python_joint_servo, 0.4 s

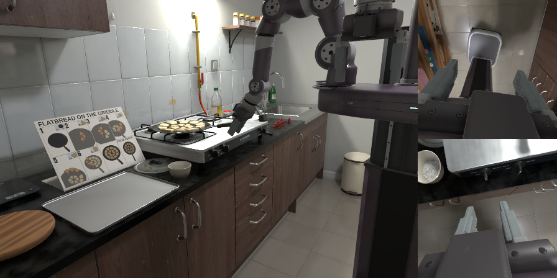R joints 80 14 64 95 -1 -24 0, 129 -567 181, 10 -50 -86, -98 -19 0, 41. L joints -32 6 14 106 0 54 32, 350 6 425, 0 0 -100, 0 -100 0, 94. Torso joints 879. Base. Camera 992 225 464, -65 -72 -26, -74 68 -4
right.servo_j([1.393, 0.238, 1.112, 1.664, -0.013, -0.410, -0.005])
right.gripper.move(0.041)
left.servo_j([-0.561, 0.101, 0.240, 1.851, 0.000, 0.950, 0.560])
left.gripper.move(0.094)
torso.move(0.879)
base.move(0.000, 0.000, 0.000)

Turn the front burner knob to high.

right.servo_j([1.405, 0.433, 1.333, 1.476, -0.028, -0.957, -0.002])
